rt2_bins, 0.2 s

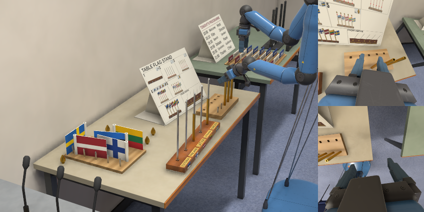R 519 -373 1033, 0 0 -100, 0 -100 0, 94. L 534 2 957, 70 -37 -61, -40 -91 10, 40. Base. Camera -108 2367 1865, 36 -84 -40, -92 -39 -1

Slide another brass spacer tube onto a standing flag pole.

0 128 128 128 128 128 128 0 132 101 128 138 121 106 147 128 128 128
